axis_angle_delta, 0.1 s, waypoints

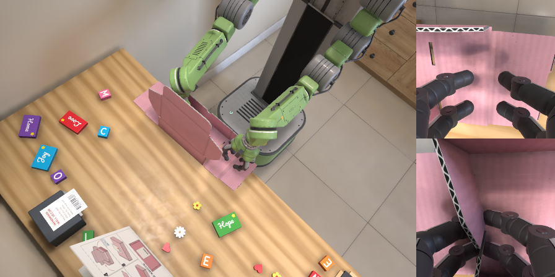R 655 -97 15, 0 -9 -100, -5 99 -9, 0, tips 19 -9 145, 18 4 144, -18 2 143, -18 -11 144. L 624 184 41, 8 -12 -99, -6 99 -12, 24, tips 18 20 146, 18 -20 146, -18 -20 147, -18 20 146. Base. Camera 1129 355 1140, -40 -24 -89, -70 70 13

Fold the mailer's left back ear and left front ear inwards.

right position: -0.3 0.1 -1.9; rotation: 0.85 0.41 -0.33 0.9; thumb: 0.0 2.3 -1.2; index: 0.0 -3.0 -2.0; middle: 0.0 -2.5 -1.6; ring: 0.0 3.0 -1.7
left position: -0.3 0.9 -0.3; gripper: 2.4; thumb: 0.0 0.0 0.0; index: 0.0 -0.1 0.1; middle: 0.0 -0.1 0.0; ring: 0.0 0.0 0.0
base: 0.0 0.0 0.0
